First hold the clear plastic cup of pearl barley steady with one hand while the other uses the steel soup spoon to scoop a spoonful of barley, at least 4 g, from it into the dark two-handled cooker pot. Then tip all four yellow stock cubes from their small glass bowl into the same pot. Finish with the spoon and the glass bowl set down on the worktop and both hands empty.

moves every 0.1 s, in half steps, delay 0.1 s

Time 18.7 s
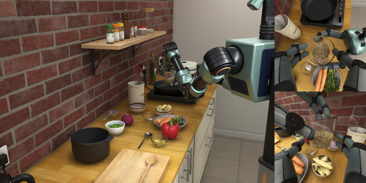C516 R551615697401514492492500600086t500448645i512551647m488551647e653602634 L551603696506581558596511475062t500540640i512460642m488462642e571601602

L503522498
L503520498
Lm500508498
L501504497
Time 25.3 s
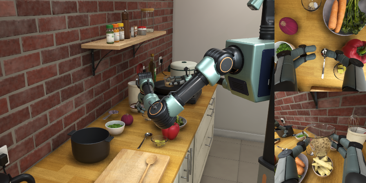C516 R551615696401514492491500600057t500462646i512537647m488535647e653601634 L510640621504594534593508465022t500521629i512483630m488483630e525603527

L469552407486502500500
L474552407486502500500t500499500m500499500
L477552407486502500500
L479552411486502500500
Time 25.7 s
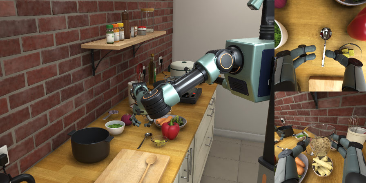C516 R551615696401514492491500600057t500462646i512537647m488535647e653601635 L503652602505597524593505463021t500520629i512482630m488482631e517586512

L488536438488502501500
L497512473
hold
hold
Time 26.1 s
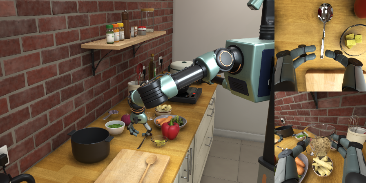C516 R551615696401514492492500600057t500462646i512537647m488535647e653601635 L501658592505598517592502461021t500520629i512482630m488482630e514574508

hold
hold
L504496495
hold
hold
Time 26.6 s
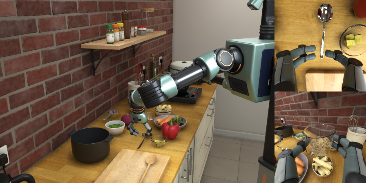C516 R551615697401514492492500600057t500462646i512537647m488535647e653601635 L501658592505598517592502461021t500520629i512482630m488482630e514574508

hold
L503512498501502502500
L505526497501504502500
L505534497500506500500
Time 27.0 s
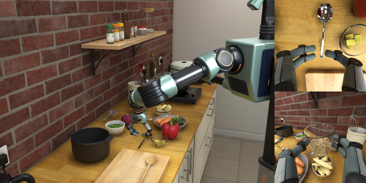C516 R551615697401514492492500600057t500462646i512537647m488535647e653601635 L501659592505598517592503461021t500520629i512482630m488482630e514575508

L505532497500506500500
L506530498500506500500
L503524498
L502518499
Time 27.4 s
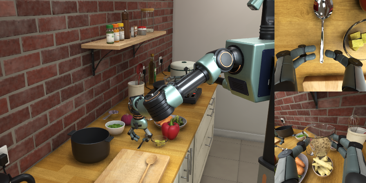C516 R551615696401514492492500600057t500462646i512537647m488535647e653601635 L501667591506598517590502457021t500520629i512482630m488482630e520588507

L502514499
L503512498
L503512498
L503506498
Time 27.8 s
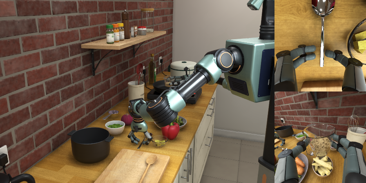C516 R551615697401514492492500600057t500462646i512537647m488535647e653601635 L502671591506598517590502457021t500520629i512482630m488482630e523593508

hold
L503500498
Lm500500501
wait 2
Lt500496500i500504500m500503501
Lt500495500i500505500m500504501
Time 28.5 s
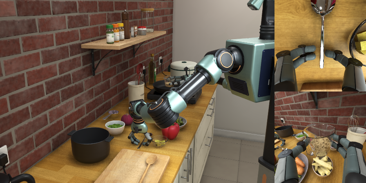C516 R551615697401514492492500600057t500462646i512537647m488535647e653601635 L502672591506598517590503457021t500520629i512482630m488482630e524594508

Lm500504501
Lt500496500i500505500m500504501
Li500505500m500504501
Lt500497500i500505500m500504501
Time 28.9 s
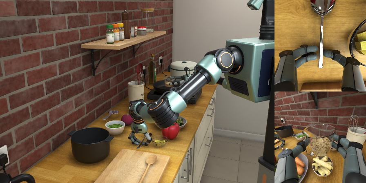C516 R551615696401514492492500600057t500462646i512537647m488535647e653601635 L502672591505598517590503457011t500515629i512487630m488486630e524594508

Lt500497500i500505500m500504501
Lt500501500i500499500m500504501
Lt500498498i500502499m500501500
Lt500495496i500504497m500502498
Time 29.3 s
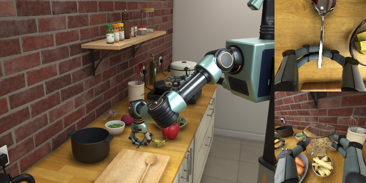C516 R551615696401514492492500600057t500462646i512537647m488535647e653601635 L501672591505598517590503457006t500513630i512490631m488490630e524594508

Lt500492495i500506496m500503497
Lt500494496i500505497
L502498499t500495498i500504498m500503499
L502492499t500499500i500502500m500502500
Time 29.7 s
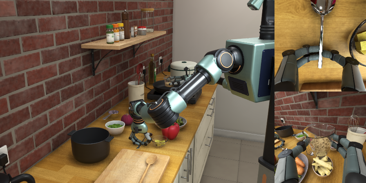C516 R551615696401514492492500600057t500462646i512537647m488535647e653601635 L502672591506598517590502457004t500511628i512491630m488490629e524594508

L502488499t500500501m500501500
L502484499t500499500
L502480499
L503476498
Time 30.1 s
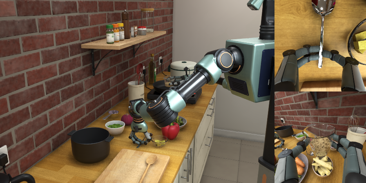C516 R551615697401514492492500600057t500462646i512537647m488535647e653601635 L501670591506598517590502457003t500511629i512492630m488491629e523592508

L503470498
L502462499
L502454499t500498499i500502499m500502500
L502450496
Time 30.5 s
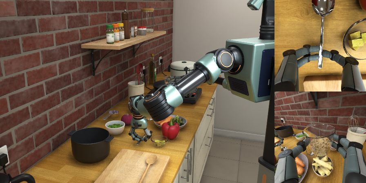C516 R551615696401514492492500600057t500462646i512537647m488535647e653601635 L501665591506598517590503457003t500511629i512492630m488491629e519585507

L503452498
L503468498
hold
hold
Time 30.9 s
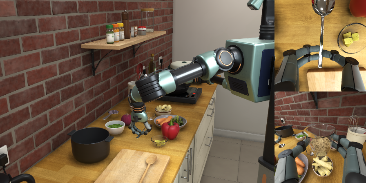C516 R551615697401514492492500600057t500462646i512537647m488535647e653601635 L501656591505598517590503457003t500511629i512492630m488491630e512568509

hold
R506502501507500496500 L493488522502504503500
R506506506512500492500 L486478548504508507500
R508508509515498490500 L486474565506508508500
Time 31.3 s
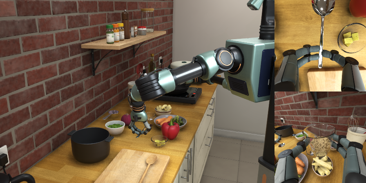C516 R552615697402515492492499600057t500462646i512537647m488535647e653601635 L501656593505598517590503456003t500511629i512492630m488491630e513572509

R509512511517498489500 L483474576502508511500
R511516512520498487500 L486474594503510512500
R509518513522498486500 L494470603502510513500
R509516513523498484500 L501468605501508516500
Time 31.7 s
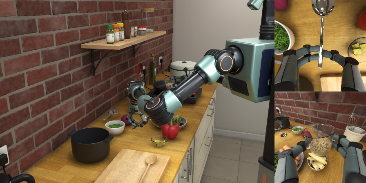C516 R553619699403524493490487599057t500462646i512537647m488535647e653600636 L496651609500598520586510450003t500511629i512492630m488491630e522599522

R509516511523498484500 L509466604498508516500
R509514511523498484500 L519464600497508517500
R509514511523496484500 L531462597495506518500
R509516511523496484500 L540460593494506516500
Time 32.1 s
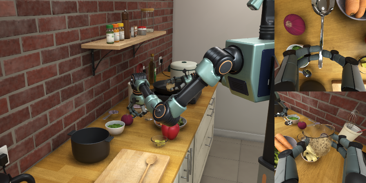C516 R554623702407536497486472595057t500462646i512537647m488535647e652598637 L497644631492598519581518445003t500511629i512492630m488491630e533612551

R509516511523498484500 L548458593491506516500
R509516511522498486500 L553458587491504516500
R509516511522498486500 L557456582491504516500
R509516511523498484500 L560452580489504517500
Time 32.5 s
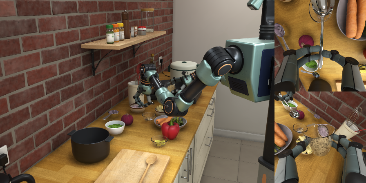C516 R555627706411546502480458589057t500462646i512537647m488535647e651597638 L505636651482597514577523440003t500511629i512492630m488491630e547612577

R509516511523498484500 L563452573488504515500
R509516511523498484500 L563452566487504513500
R509516511522498483500 L558454555489502512500
R507516510521498484500 L555456547489502509500t500498500m500502499
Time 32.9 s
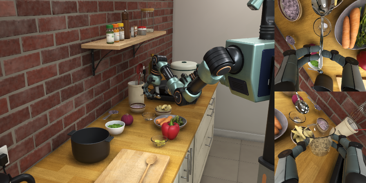C516 R557632709417554509473447580057t500462646i512537647m488535647e650597637 L517627667473596506573525436003t500511629i512492630m488491630e562604596

R505508504513500491500 L548462535491502508500
L543464529491502508500
R502498496502500499500 L540468524492502506500
L539468522492502506500
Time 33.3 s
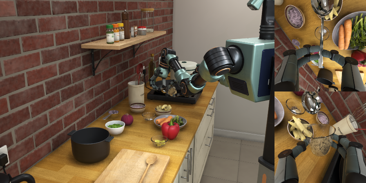C516 R558634711421559514469441574057t500462646i512537647m488535647e650597636 L527619675466594499570524433003t500511630i512492630m488492629e570595606

L526478514
L511490505
hold
hold
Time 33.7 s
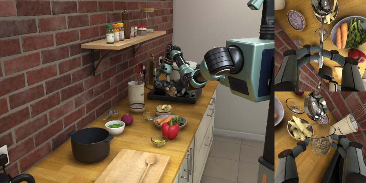C516 R558634711421560514468441574057t500462646i512537647m488535647e649596636 L533615679464593496569523431003t500511630i512492630m488492629e574589610

hold
hold
hold
L501500497t500497499i500502500m500503499
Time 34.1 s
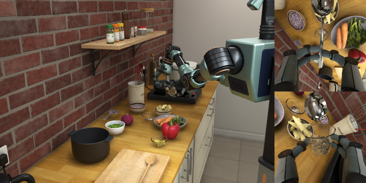C516 R557634711421560514468441574057t500462646i512537647m488535647e649596636 L532615679464593496569523431003t500511630i512492630m488492629e574589610

R502496496
hold
Lt500497498
Lm500503498
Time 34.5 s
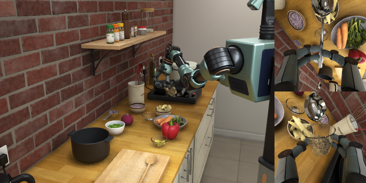C516 R558634711421560514468441574057t500462646i512537647m488535647e649596636 L532615679464593496569523432002t500511630i512493631m488492630e574589610

hold
hold
hold
hold
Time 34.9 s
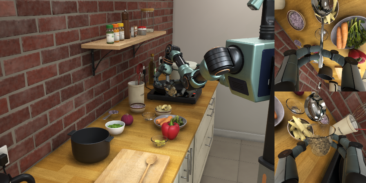C516 R558634711421560514468441574057t500462646i512537647m488535647e649597636 L532615679464593496569523432002t500511630i512493631m488492630e574589610

hold
hold
L508510516497504499500
L513522534494506499500
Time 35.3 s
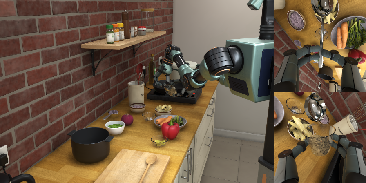C516 R557634711421560514468441574057t500462646i512537647m488535647e649597636 L532615679464593496569523432002t500511630i512493631m488492630e574589610

L519530540494504499500
L522530536t500496497
L521526527
L518520519
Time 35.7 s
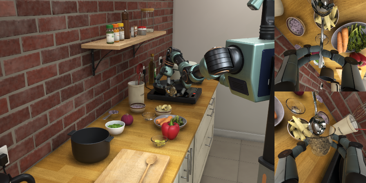C516 R557635711421560514468441574057t500462646i512537647m488535647e649596636 L535622687465593493567520429002t500511630i512493631m488492630e573581614

L513516513502502496500
L509514511504502492500
L505518504506500484500
L502520499508498476500i500501500
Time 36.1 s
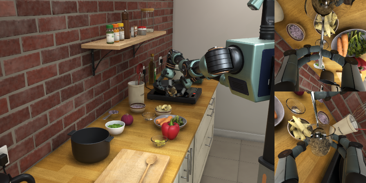C516 R558634711421560514468441574057t500462646i512537647m488535647e649597636 L538626692467594494567519429002t500511630i512493630m488492630e572574616

L499518496508498473500
L501516494509500474500
L501516494509500474500
L504516495511498473500
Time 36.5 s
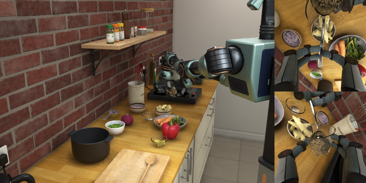C516 R558635711421560514468441574057t500462646i512537647m488535647e650597636 L538630692484599500571511430002t500511630i512493630m488492630e567576614

L504516495511498473500
L506518494508498473500
L506514494508496473500
L507514493509494474500
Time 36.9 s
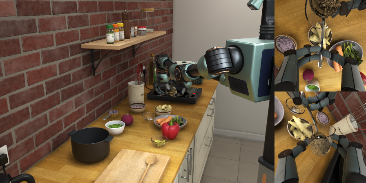C516 R558634711421560514468441574057t500462646i512537647m488535647e650597636 L539634692504600507573502432002t500511630i512493630m488492630e562579612

L509516492509494474500
L508514490509492474500
L506508484508492476500
L502504477506490477500
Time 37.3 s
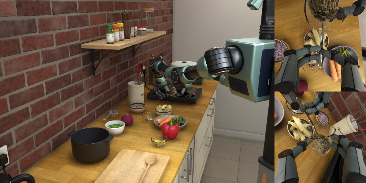C516 R557634711421560514468441574057t500462646i512537647m488535647e649597636 L541638692522597514576493435002t500511630i512493630m488492630e557583609

L497496471501490480500
L492488467498492487500
L489478466500496493500
L486474464
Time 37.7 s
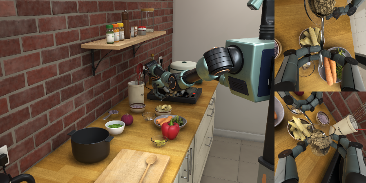C516 R557634710421560514468441574057t500462646i512537647m488535647e649597636 L540638687534592518578483440002t500511630i512493631m488492630e554589604

L483470463
L481472464
L489482476
hold
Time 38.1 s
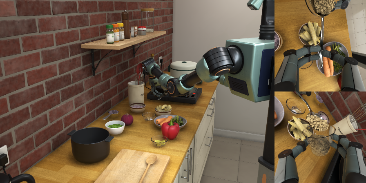C516 R557634711421560514468441574057t500462646i512537647m488535647e649597636 L536633680535592519578483440002t500511630i512493631m488492630e551595599

L503496498
hold
hold
hold
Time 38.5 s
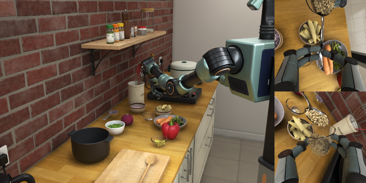C516 R557634711421560514468441574057t500462646i512537647m488535647e649596636 L536632679535592518578482440002t500511630i512493631m488492630e551595598

hold
hold
hold
hold
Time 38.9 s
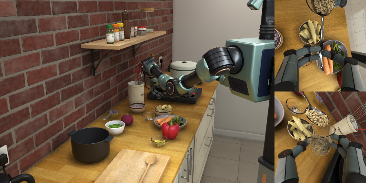C516 R557634711421560514468441574057t500462646i512537647m488535647e649597636 L535632679535592518578482440002t500511630i512493631m488492630e551595598

hold
L499488491497500492500
L493482483494502487500
L481488472495510489500
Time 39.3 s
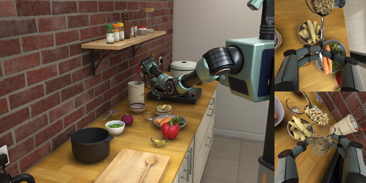C516 R558634711421560514468441574057t500462646i512537647m488535647e649597636 L535631678538591517577479440002t500511630i512493631m488492630e550594598

L468500463497520495500
L457510457499530498500
L453516455499536503500
L451520451498538504500
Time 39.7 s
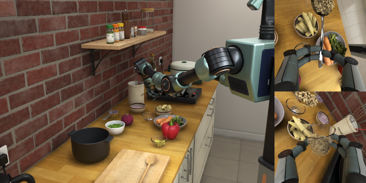C516 R557634711421560514468441574057t500462646i512537647m488535647e649597636 L528632671543590508566475429002t500511630i512493631m488492630e544590598

L451518451499538506500
L455518453501538504500
L457518454501540504500
L459516453502540506500t500496496m500502499
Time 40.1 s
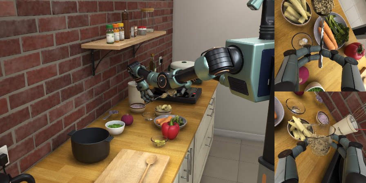C516 R557634711421560514468441574057t500462646i512537647m488535647e649597636 L517637661541591496544476414002t500511630i512493631m488492630e539585597

R502496496498500501500 L457514454502538506500
R502490492492500506500 L461514456502538506500
R502484489486502512500 L463510460502538506500i500500501
R501480487483502514500 L465510458501538504500
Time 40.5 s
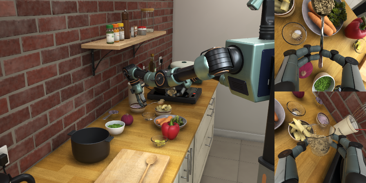C516 R557633710420558512470443577057t500462646i512537647m488535647e650596637 L508640652535593486519478404002t500511630i512493631m488492630e536582596

R500480486482502512500 L465508458501540504500
R498478487482502512500 L468506459501540504500i500501500
R498480487482502512500 L471506460499538503500
R498482487483502514500 L471506460498540501500
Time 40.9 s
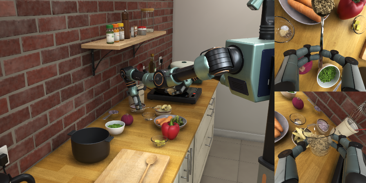C516 R556630707415552506476451584057t500462646i512537647m488535647e651597637 L499643644527594478492479403002t500511630i512492631m488492630e534582595

R500480486483502514500 L470506462498540501500
R500482486482502512500 L472504466498538501500
R500480486482502512500 L474502465497538502500
R500482486480502513500 L471498464497538502500
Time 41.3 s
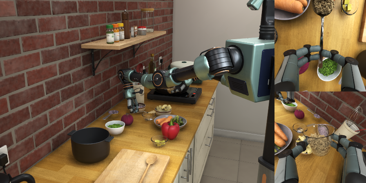C516 R555626705410545501482461590057t500462646i512537647m488535647e651598637 L492645636519593470465478409002t500511630i512492631m488492630e533582593

R500482486481502515500 L469496465497538502500
R498482487483502514500 L465494466495538503500
R498480487483500514500 L464494464495538503500
R499480484482500512500 L460490462495540503500
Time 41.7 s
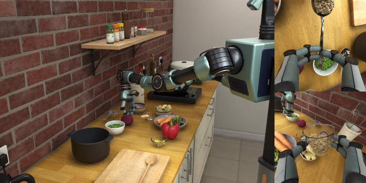C516 R554623702407536497486472595057t500462646i512537647m488535647e652599637 L484645629508593463442474423003t500511630i512492631m488492630e532585591

R500482486482502512500 L457490457495540503500
R499482484482502512500 L452488450496538505500
R497480485483502514500 L450486447496536505500
R497480485483502514500 L445480438498538504500
